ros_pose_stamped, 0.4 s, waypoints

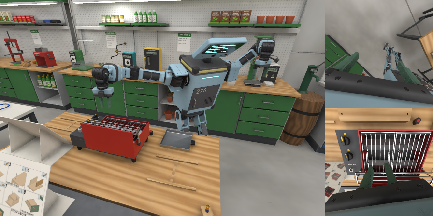R 131 -795 1151, 0 0 -100, 45 89 0, 32. L 291 318 1259, 1 -1 -100, 0 -100 1, 110. Base. Camera 1111 -841 1615, -81 36 -46, 40 92 0
right_pose: {position: {x: 0.1309, y: -0.7953, z: 1.1515}, orientation: {x: 0.230, y: 0.973, z: -0.002, w: 0.002}}
right_gripper: {position: 0.0319}
left_pose: {position: {x: 0.2912, y: 0.3182, z: 1.2587}, orientation: {x: 1.000, y: 0.000, z: 0.004, w: 0.003}}
left_gripper: {position: 0.1100}
base: {forward: 0.0000, left: 0.0000, turn_left: 0.000}

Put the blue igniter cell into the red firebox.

right_pose: {position: {x: 0.1366, y: -0.7990, z: 1.1478}, orientation: {x: 0.230, y: 0.973, z: -0.001, w: 0.000}}
left_pose: {position: {x: 0.2976, y: 0.3140, z: 1.2580}, orientation: {x: 1.000, y: 0.000, z: 0.000, w: 0.000}}
base: {forward: 0.0165, left: -0.0001, turn_left: 0.028}
